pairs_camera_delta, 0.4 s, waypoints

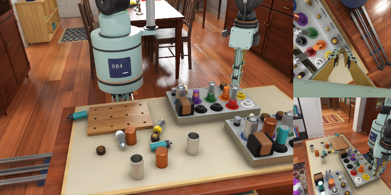R 399 -81 1115, 4 85 52, 54 -46 71, 15. Base. Camera 617, -3 -86 -52

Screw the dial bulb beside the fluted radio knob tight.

position x=+0 y=-1 z=-1 rotation rx=+1.2 ry=+32.0 rz=+19.8 grip=-6 | base forward=+0 left=+0 turn_left=+0.0
